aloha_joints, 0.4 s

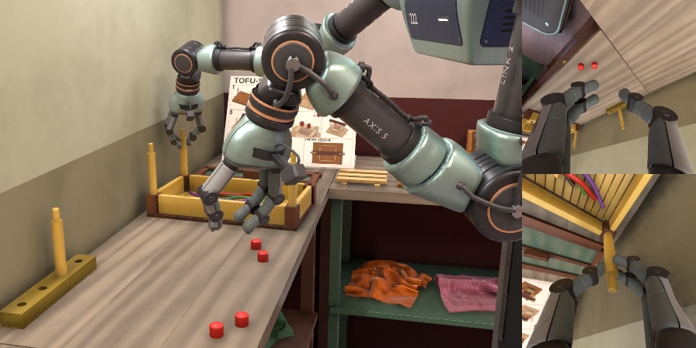R joints 33 41 50 17 -77 -36, 533 -676 947, 11 -35 -93, 97 23 3, 7, tips 0 -12 145, 12 13 146, -12 12 146. L joints -2 -6 131 10 -112 -145, 424 163 1017, 30 -26 -92, 84 53 12, 28, tips 0 23 145, 12 -22 147, -12 -22 146. Torso joints 825. Base. Camera 436 926 1278, -6 -96 -26, -100 7 0
[-0.027, -0.106, 2.291, 0.172, -1.950, -2.528, 0.22, 0.000, 0.023, 0.145, 0.012, -0.022, 0.147, -0.012, -0.022, 0.146, 0.575, 0.714, 0.876, 0.302, -1.336, -0.625, 0.06, 0.000, -0.012, 0.145, 0.012, 0.013, 0.146, -0.012, 0.012, 0.146, 0.825, 0.000, 0.000, 0.000]

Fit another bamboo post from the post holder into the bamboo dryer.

[-0.028, -0.106, 2.294, 0.172, -1.952, -2.528, 0.22, 0.000, 0.023, 0.145, 0.012, -0.022, 0.147, -0.012, -0.022, 0.147, 0.572, 0.712, 0.873, 0.303, -1.334, -0.625, 0.11, 0.000, -0.016, 0.145, 0.012, 0.017, 0.146, -0.012, 0.016, 0.146, 0.825, 0.000, 0.000, 0.000]
